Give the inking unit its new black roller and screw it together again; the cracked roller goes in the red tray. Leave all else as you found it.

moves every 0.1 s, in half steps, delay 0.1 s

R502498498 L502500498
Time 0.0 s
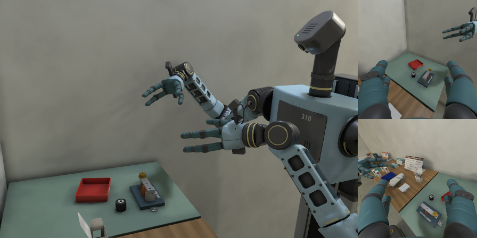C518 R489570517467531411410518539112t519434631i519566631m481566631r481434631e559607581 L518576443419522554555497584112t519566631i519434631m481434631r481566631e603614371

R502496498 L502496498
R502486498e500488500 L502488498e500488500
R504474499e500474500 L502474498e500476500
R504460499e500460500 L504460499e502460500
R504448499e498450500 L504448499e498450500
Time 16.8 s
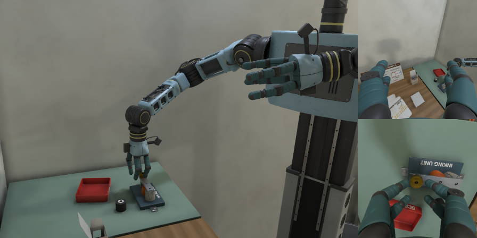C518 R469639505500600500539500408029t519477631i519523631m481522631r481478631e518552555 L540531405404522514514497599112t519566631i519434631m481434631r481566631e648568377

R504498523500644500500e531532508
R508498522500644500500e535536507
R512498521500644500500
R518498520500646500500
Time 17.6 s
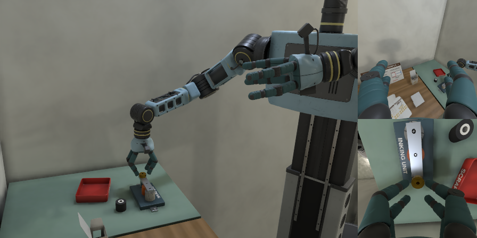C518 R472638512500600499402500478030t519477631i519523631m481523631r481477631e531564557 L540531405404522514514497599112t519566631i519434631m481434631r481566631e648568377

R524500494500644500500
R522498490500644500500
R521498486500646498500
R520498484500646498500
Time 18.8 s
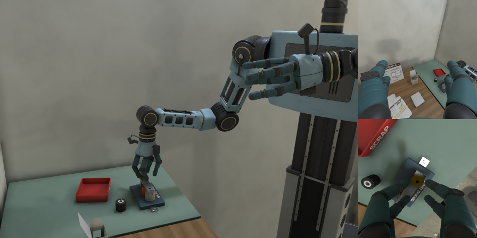C518 R477639504500600500561500579030t519477631i519523631m481523631r481477631e549589532 L540531405404522514514497599112t519566631i519434631m481434631r481566631e648568377

hold
hold
hold
R502502502t500506500i500494500m500495500r500506500
R502506502t500511500i500490500r500510500
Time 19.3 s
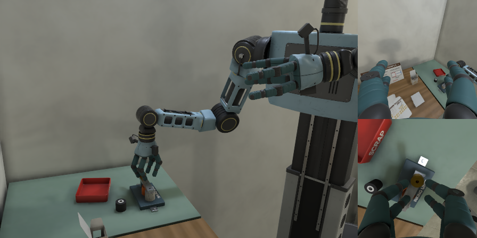C518 R477639504500600500566500575030t519477631i519523631m481523631r481477631e549589530 L540531405404522514514497599112t519566631i519434631m481434631r481566631e648568377

R502506502500498500500t500507500i500495500m500495500r500505500
R504502503500496500500t500499500i500501500m500495500r500505500
R504502503500492500500i500500499m500495500r500503500
R505502503500486500500t500502499i500498499m500497500r500501500
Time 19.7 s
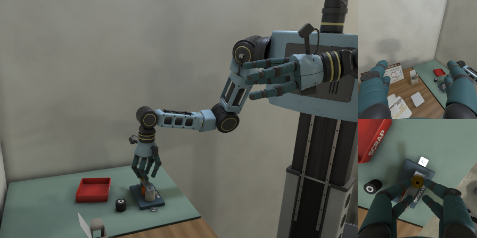C518 R476639504500600500565501576022t519481632i519520632m481517631r481484631e549589530 L540531405404522514514497599112t519566631i519434631m481434631r481566631e648568377

R505500505500468500500t500511497i500486496m500489496r500511496
R506498509500444500500t500519493i500475489m500479489r500522489
R507498516500410500500t500521491i500471486m500477487r500525486
R506498520500380500500t500518493i500475489m500487493r500514492e482464570
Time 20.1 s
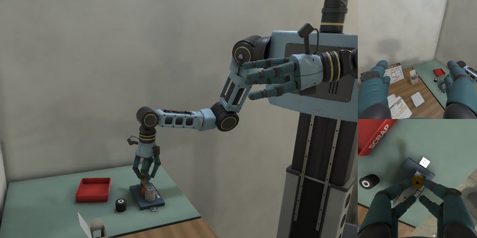C518 R477640505500600500551500586020t519482631i519518631m481507628r481493628e549588533 L540531405404522514514497599112t519566631i519434631m481434631r481566631e648568377

R503498525500362500500t500519492i500472487m500485492r500515491e475454577
R499498524500356500500t500521491i500469484m500483490r500518489e469448573
R493498523500354500500t500522490i500468483m500482489r500519488e465446564
R488498520500354502500e460444555
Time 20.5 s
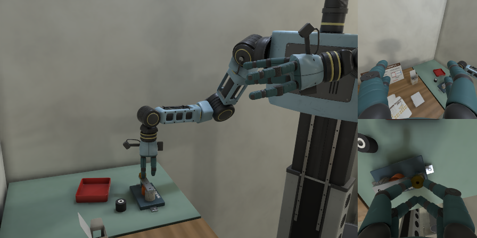C518 R478640509500600500478500598019t518483631i519518631m481506627r481495627e545582545 L540530405404522514514497599112t519566631i519434631m481434631r481566631e648568377

R482496517500354502500t500521490
R479496512500354500500
R478496506500354500500
R478496500498354500500
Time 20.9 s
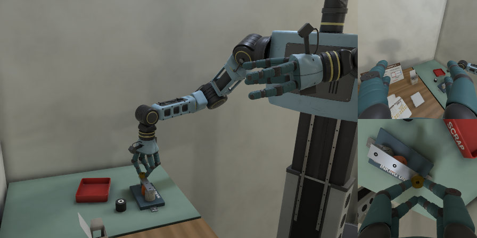C518 R475640512500600501411499546018t518484630i519518631m481506627r481495627e538572554 L540531405404522514514497599112t519566631i519434631m481434631r481566631e648568377

R479496494498354500500
R480496488498354500500
R483496484500354500500
R488496479500354500500
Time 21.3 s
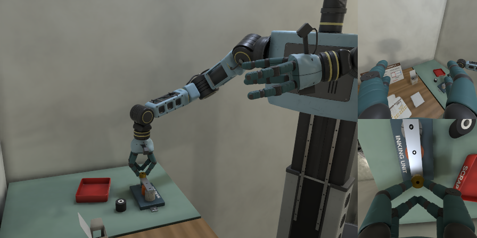C518 R471640513500600500408500461018t518484630i519518631m481506627r481495627e530563557 L540531406404522514514497599112t519566631i519434631m481434631r481566631e648568377

R493496476500352500500
R497496473498352500500
R504496472498354500500
R509496473500354500500
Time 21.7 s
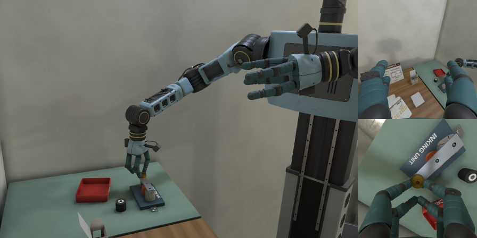C518 R468640509500600500472500404018t518484630i519518631m481506627r481495627e522557556 L540531405404523514514497599112t519566631i519434631m481434631r481566631e648568377

R515496474500354500500
R519496477500354500500
R524496482500354500500
R527496487500354500500
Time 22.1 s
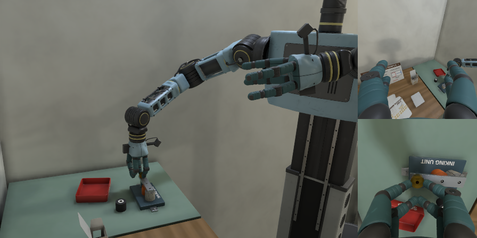C518 R468640505499600500555500417018t518483630i519517631m481506627r481495627e518552554 L540531405404523514514497599112t519566631i519434631m481434631r481566631e648568377

R530496492500354500500
R531496498500354500500
R530496504500354500500
R527498507502358500500
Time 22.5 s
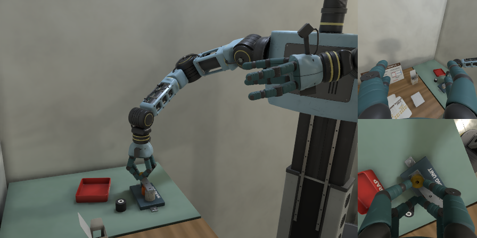C518 R472639502499600499599501489018t518483630i519517631m481506627r481495627e515546555 L540531405404522514514497599112t519566631i519434631m481434631r481566631e648568377

R522498511502378500500
R516498511502406500500
R510496510500442500500t501520491i499468482
hold
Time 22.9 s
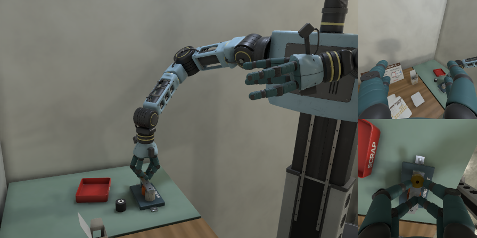C518 R476639503500600500580500560017t518484630i519517631m481506627r481495627e512540554 L540531405404522514514497599112t519566631i519434631m481434631r481566631e648568377

hold
hold
hold
R499498504502508500500t500511496i499483493m500490495r500510495
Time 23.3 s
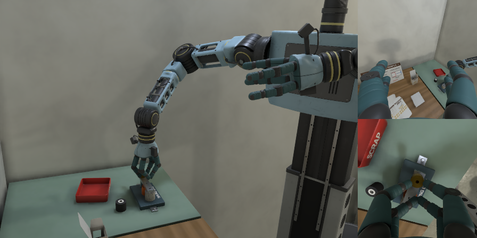C518 R477639504500600499572500569017t519483630i519517631m481506627r481495627e512538554 L540531405404522514514497599112t519566631i519434631m481434631r481566631e648568377

R498496502502516500500t499500500i500501500m500501500r500501500
R496496499500536500500t500498500i500502500m500502500r500498500
R492494498500558500500t500496500i500504500m500504500r500496500
R489492496500592500500t501495500i500505500m500509501r500489501
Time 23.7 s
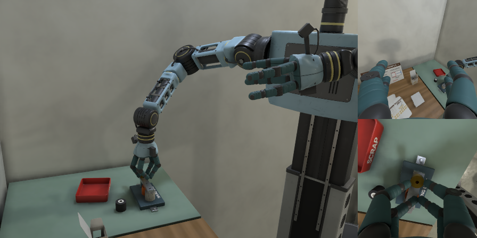C518 R476639504500600500580500560023t518480631i519519631m481508628r481494628e512539554 L540531405404522514514497599112t519566631i519434631m481434631r481566631e648568377

R485492495500620500500t501495500i500505500m500511502r500487502
R480494496500638500500t500498500i500502500m500511503r500488503e516542501
R480496500500644500500m500508502r500491502e518544502
R480498506500646500500t500501500
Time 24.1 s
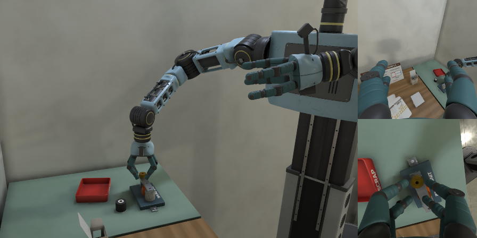C518 R473638503500600500600500493032t519476631i519523631m481519630r481482630e514543555 L540531405404522514514497599112t519566631i519434631m481434631r481566631e648568377

R482498511500646500500m500503501
R485498515500644500500
R490498520500644500500
R494498521502644500500
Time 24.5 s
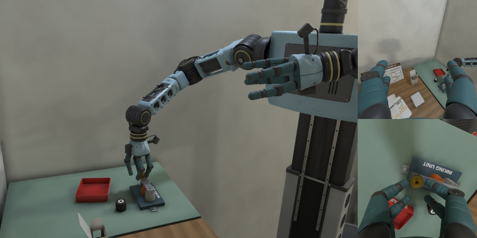C518 R469638505500600499558499419030t519477631i519523631m481522631r481478631e517550555 L540531405404522514514497599112t519566631i519434631m481434631r481566631e648568377

R500498522502646500500
R504500523500646500500
R507498524500646500500
R512498523500646500500
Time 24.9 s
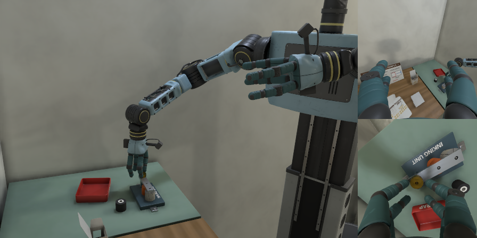C518 R468638509500600500475500403030t519477631i519523631m481523631r481478631e520554556 L540531405404522514514497599112t519566631i519434631m481434631r481566631e648568377

R516498520500644500500
R522500514500644500500
R524498511500644500500
R525498505500646500500
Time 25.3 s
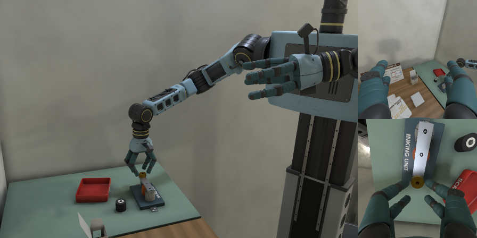C518 R471638512500600499410500457030t519477631i519523631m481523631r481478631e527560558 L540531405404522514514497599112t519566631i519434631m481434631r481566631e648568377

R526498501500646500500
R525500495500646500500
R524500491500646500500
R521500486500644500500
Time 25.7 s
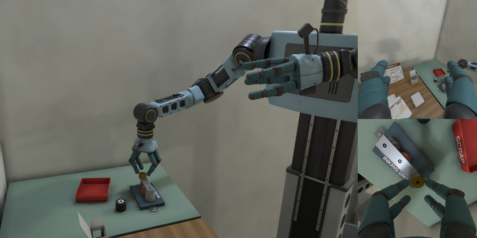C518 R475638512500600499410500543030t519477631i519523631m481523631r481478631e536568556 L540531405404522514514497599112t519566631i519434631m481434631r481566631e648568377

R518498483500644500500
R514498480500644500500
R509498477500646500500
R505498476500646498500
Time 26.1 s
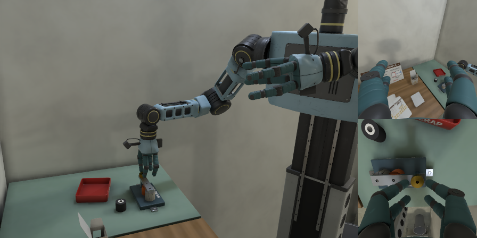C518 R477638509500600499475501597030t519477631i519523631m481523631r481478631e543578549 L540531405404522514514497599112t519566631i519434631m481434631r481566631e647568377

R499498475500642498500
R498500481500620500500e513534435
R497500485502594500500
R497500493502556500500
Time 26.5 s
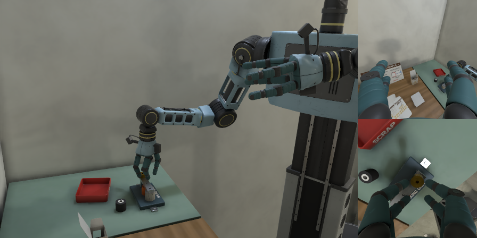C518 R477638505500600499552501585030t519477631i519523631m481523631r481478631e547587537 L540531405404522514514497599112t519566631i519434631m481434631r481566631e647568377

hold
hold
hold
hold
R502502498t500511500i500489500m500490500r500510500
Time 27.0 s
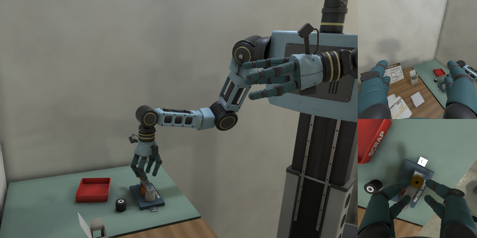C518 R476638505500600500566500575030t519477631i519523631m481523631r481478631e548588533 L540531405404522514514497599112t519566631i519434631m481434631r481566631e648568377

R502504498t500505499i500492498m500492498r500507499
R502504500500498500500t500503500i500496500m500496500r500503500
R504502501500496500500t500499500i500500499m500496500r500504501
R504502503500492500500r500503501
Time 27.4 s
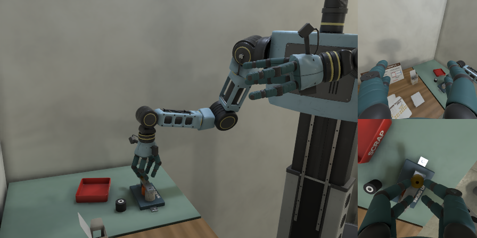C518 R477639504500600500566500575023t519481631i519519631m481516630r481484630e548588533 L540531405404522514514497599112t519566631i519434631m481434631r481566631e648568377

R504500503500486500500
R505500505500468500500t500507498i500489497m500492497r500508497
R506498509500444500500t500513496i500481494m500485493r500515493
R507498516500410502500t500510497i500485495m500489495r500511495e487472553
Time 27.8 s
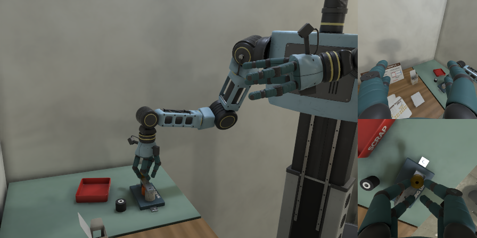C518 R477639505500600500555500583021t519482631i519518631m481511630r481489630e548588534 L540531405404522514514497599112t519566631i519434631m481434631r481566631e648568377

R506498520500382502500t500511496i500484494m500492496r500508496e480460567
R504498523500364500500t500512496i500482494m500492497r500507497
R500498522500356500500t500514495i500479492m500489495r500510495
R494498521500354500500t500515494i500476489m500487493r500513493
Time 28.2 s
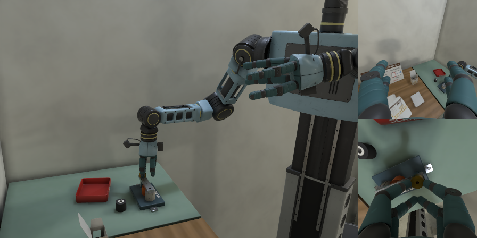C518 R478639508500600501489499599019t519483631i519518631m481506628r481494628e545582544 L540531405404522514514497599112t519566631i519434631m481434631r481566631e648568377

R488498520500354500500t500517493i500473487m500484491r500516491
R485498515500354500500t500519492i500470485m500482489r500519489
R482496511500354500500t500520491i500468483m500480488r500520488
R480496506500354500500
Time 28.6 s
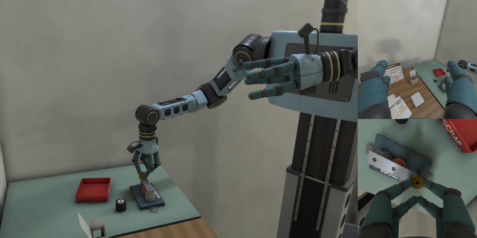C518 R476639512499600501416499555018t519484630i519518631m481505627r481494628e539573553 L540531405404522514514497599112t519566631i519434631m481434631r481566631e648568377

R479498502500354500500
R478496496500354500500
R480496490500354500500
R483496484500354500500
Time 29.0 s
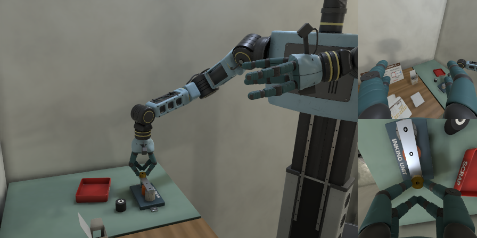C518 R471639512499600500404500471018t519484630i519518631m481505627r481494628e531564557 L540531405404522514514497599112t519566631i519434631m481434631r481566631e648568377

R487496481500356500500
R490496478500356500500
R494496476500354500500
R501496474500354500500
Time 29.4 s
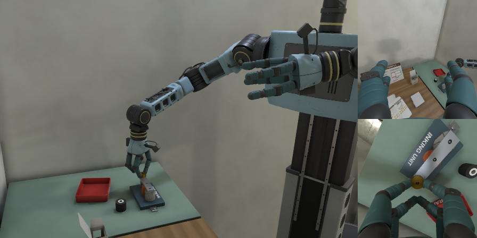C518 R468639510499600500461500408018t519483630i519517631m481505627r481494628e523557557 L540531405404523514514497599112t519566631i519434631m481434631r481566631e648568377

R507496475500354500500
R511496476500356500500
R516496479500356500500
R520496480500354500500
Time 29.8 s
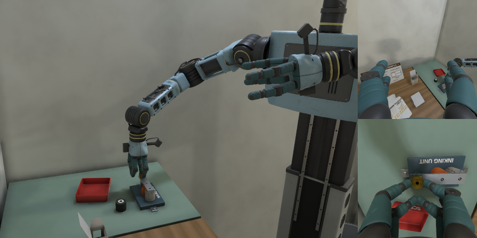C518 R468639505499600500546500411018t519483630i519517631m481505627r481494628e518552555 L540531405404523514514497599112t519566631i519434631m481434631r481566631e648568377

R525496485500354500500
R527496489500354500500
R527498495502356500500
R528498502502354500500
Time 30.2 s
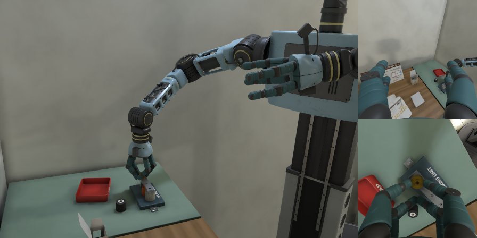C518 R472639503500600500598500479018t519483630i519517631m481505627r481494628e515547554 L540531405404522514514497599112t519566631i519434631m481434631r481566631e648568377

R527496505500358500500
R523496509500378500500
R516498509500406500500
R511496506500444500500
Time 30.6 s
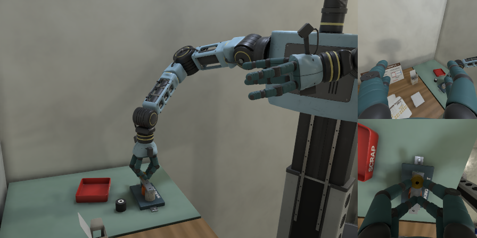C518 R475639504500600500583500556018t519483630i519517631m481505627r481494628e512540554 L540531405404522514514497599112t519566631i519434631m481434631r481566631e648568377

hold
hold
hold
hold
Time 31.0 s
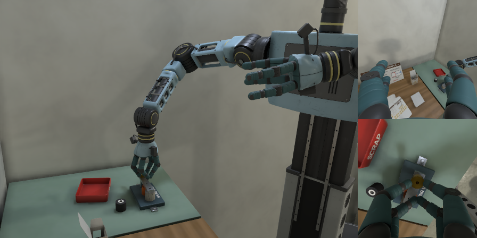C518 R476639504500600500572500569018t519483630i519517631m481505627r481494628e511537554 L540531405404522514514497599112t519566631i519434631m481434631r481566631e648568377

Rt499520491i501468482r500520487
hold
hold
R504496501
hold
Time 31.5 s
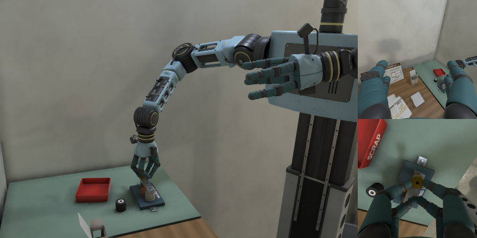C518 R476639504500600500572500569018t519483631i519517631m481505627r481494628e511537554 L540531405404522514514497599112t519566631i519434631m481434631r481566631e648568377

hold
R504496501500506502500t500515494i501475488m500485491r500515491
R502496498500516502500t500505498i500491497m500495497r500505497
R498494498500536500500t500499500i500501500m500501500r500499500
R495492495500558500500t500497500i500503500m500503500r500497500
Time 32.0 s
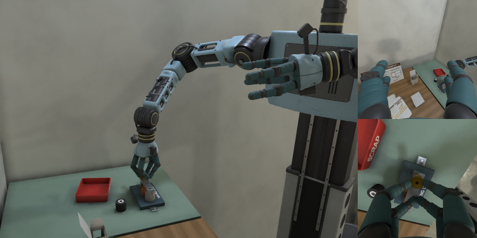C518 R476639504500600500576500565019t519482631i519517631m481505628r481494628e511537554 L540531405404522514514497599112t519566631i519434631m481434631r481566631e648568377

R489492494500590500500t500496500i500505500m500505500r500495500
R485492495500618500500t500494500i500506500m500512502r500489502
R482494496500636500500m500513503r500488503
R479496502500644500500t500499500i500501500m500512503r500489502e516542501
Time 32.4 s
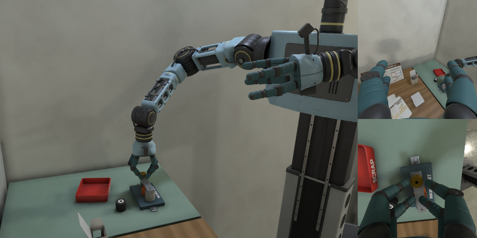C518 R474638503500600500599500514030t518477631i519523631m481513629r481487629e512540554 L540531405404522514514497599112t519566631i519434631m481434631r481566631e648568377

R480498506500646500500
R484498511500646500500r500496501
R485498515500644500500
R488498518500644500500m500502500
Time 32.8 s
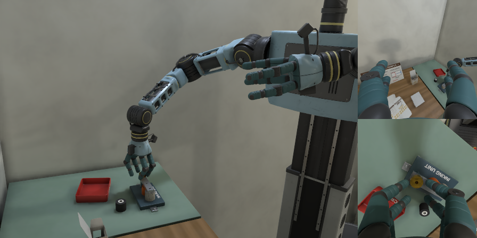C518 R470638504500600500574500433031t518476631i519523631m481522631r481478631e515546555 L540531405404522514514497599112t519566631i519434631m481434631r481566631e648568377

R494498521500646500500m500501500r500499500
R499498524500646500500
R505498525500646500500
R507498524500644500500
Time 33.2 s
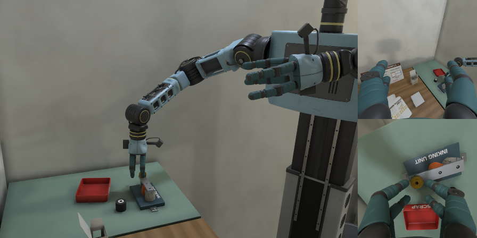C518 R468638508500600500496500400031t518477631i519523631m481523631r481477631e518550556 L540531405404522514514497599112t519566631i519434631m481434631r481566631e648568377

R512498521500644500500
R517500518500646500500
R522500514500646500500
R524498511500646500500
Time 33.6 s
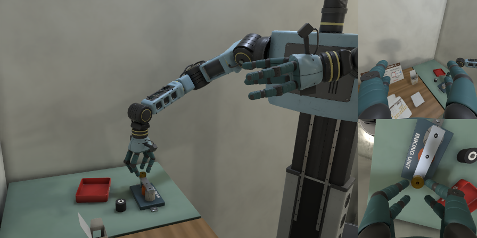C518 R470638511500600500421500439031t518477631i519523631m481523631r481477631e524555558 L540531405404522514514497599112t519566631i519434631m481434631r481566631e648568377

R525498507500644500500
R526498501500644500500
R525498495500646500500
R522498490500646500500
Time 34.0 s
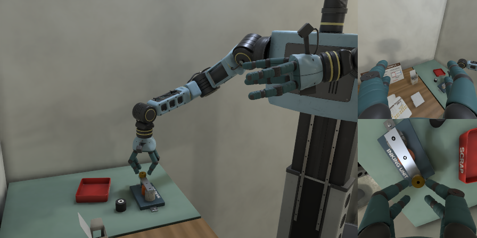C518 R474638512500600499402500521031t518477631i519523631m481523631r481477631e532563558 L540531405404522514514497599112t519566631i519434631m481434631r481566631e648568377

R521500486500646500500
R518500483500646500500
R514498480500644500500
R509498477500644500500
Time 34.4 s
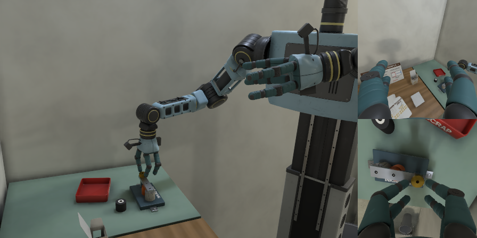C518 R477638510500600499455500589031t518477631i519523631m481523631r481477631e540573554 L540531405404522514514497599112t519566631i519434631m481434631r481566631e648568377

R505498476500644500500e524554440
R498500477500642500500e519548434
R496500481500622500500e514538442
R496498487500594500500
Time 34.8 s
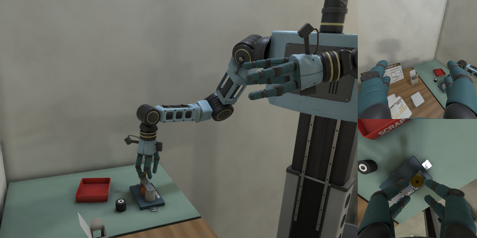C518 R477638506500600499538501593030t518477631i519523631m481523631r481477631e545582544 L540531405404522514514497599112t519566631i519434631m481434631r481566631e648568377

R500498492500556500500
hold
hold
hold
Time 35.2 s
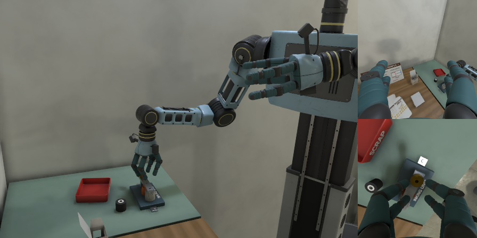C518 R477638504500600499566501575030t518477631i519523631m481523631r481477631e546586537 L540531405404522514514497599112t519566631i519434631m481434631r481566631e648568377

hold
hold
hold
R500500500
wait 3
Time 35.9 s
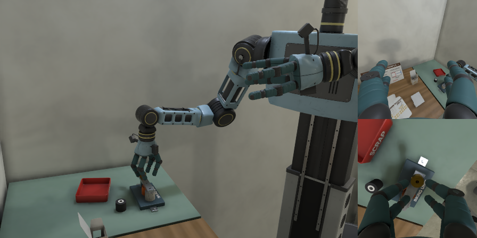C518 R476638504500600500566501575030t518477631i519523631m481523631r481477631e546586537 L540531405404522514514497599112t519566631i519434631m481434631r481566631e648568377

R504504501t500505500i500494500m500495500r500505500
R504508503t500503500i500497500m500497500r500503500
R504506503500498500500t500508498i500487496m500487496r500513496
R502502502500496500500t500504500i500495500m500495500r500505500
R504500501500492500500t500499501i500499501
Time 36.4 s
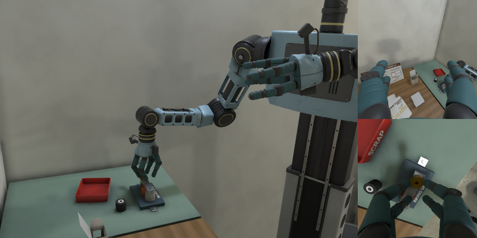C518 R477639505500600500565501576021t518481630i519518630m481516630r481484630e546586537 L540531405404522514514497599112t519566631i519434631m481434631r481566631e648568377

R504500503500486500500i500502501m500499502r500501502
R505500505500468500500t500501500i500498500m500500501r500501501
R506498509500444500500t500510497i500486495m500489496r500511496
R507498514500410500500t500518493i500474488m500478489r500522489
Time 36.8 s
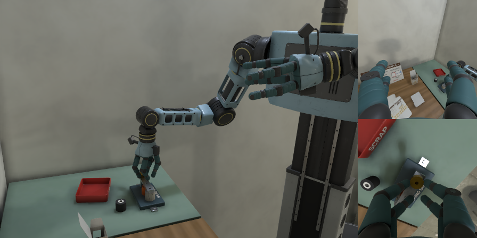C518 R477639505500600500555500583023t518480631i519519632m481514631r481486631e546585538 L540531405404522514514497599112t519566631i519434631m481434631r481566631e648568377

R508498520500382500500t500522490i500468482m500473484r500527484e478458561
R504498521500364500500m500480488r500520488e471446566
R500496522500356500500t500521491i500467482m500480488r500520488
R496496522500354502500
